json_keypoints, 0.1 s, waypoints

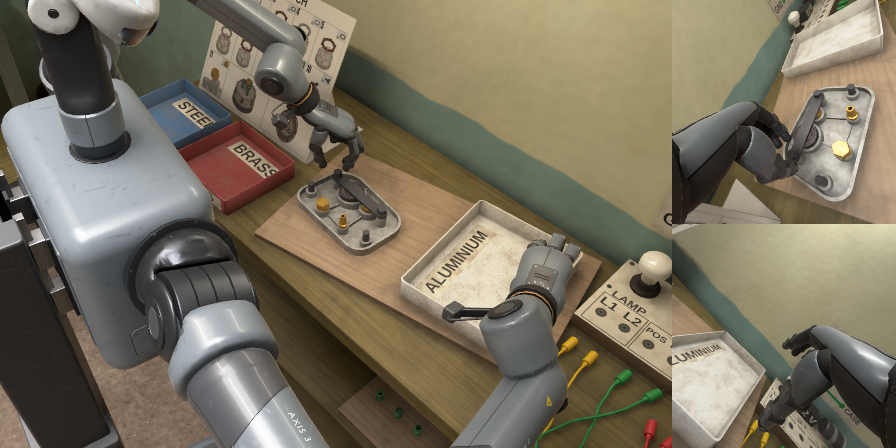R 540 -288 196, 49 19 -85, 73 45 52, 96, tips 17 -13 122, 29 106 123, 6 107 125, -18 107 121. L 501 195 92, 0 1 -100, -85 52 1, 29, tips 17 -24 124, 26 -69 125, 6 -70 125, -13 -40 67. Camera -60 -655 969, 39 58 -72, 84 -54 2
{"right": {"points": [481.7, -310.6, 297.9, 498.0, -313.9, 165.6, 582.5, -261.8, 225.6], "thumb": [16.9, -12.8, 121.9], "index": [29.1, 106.0, 123.5], "middle": [5.6, 107.0, 124.6], "ring": [-18.0, 106.8, 121.1]}, "left": {"points": [501.2, 193.0, 211.5, 480.0, 207.2, 91.8, 521.6, 181.8, 91.3], "thumb": [16.8, -24.2, 123.7], "index": [25.6, -69.4, 124.7], "middle": [5.6, -69.6, 124.8], "ring": [-13.1, -40.1, 66.9]}}

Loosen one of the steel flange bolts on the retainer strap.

{"right": {"points": [481.7, -310.8, 297.8, 498.1, -314.0, 165.6, 582.5, -261.9, 225.7], "thumb": [16.8, -12.7, 121.9], "index": [29.1, 105.9, 123.5]}, "left": {"points": [502.5, 193.0, 194.2, 480.7, 206.8, 74.5, 523.0, 181.8, 73.9], "thumb": [17.0, -24.4, 123.6], "index": [25.7, -69.6, 124.7], "middle": [5.6, -69.1, 124.4], "ring": [-13.1, -40.1, 67.1]}}
